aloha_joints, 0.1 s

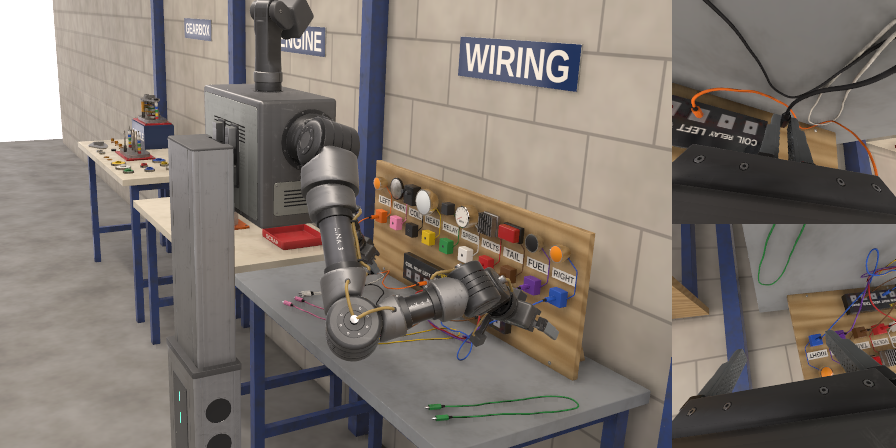R joints -18 37 33 115 -58 -20 52, 447 -474 233, 80 22 -57, -27 96 0, 110. L joints 36 47 -73 95 -13 -57 98, 559 344 81, 62 16 -77, -23 97 1, 12. Torso joints 937. Base. Camera -627 -1584 865, 46 85 -27, 88 -47 3
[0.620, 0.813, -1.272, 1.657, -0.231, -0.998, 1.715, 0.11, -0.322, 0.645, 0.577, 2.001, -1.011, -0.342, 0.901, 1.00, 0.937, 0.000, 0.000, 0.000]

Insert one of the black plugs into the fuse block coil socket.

[0.670, 0.769, -1.298, 1.552, -0.236, -0.840, 1.603, 0.00, -0.322, 0.645, 0.577, 2.000, -1.011, -0.342, 0.901, 1.00, 0.937, 0.000, 0.000, 0.000]
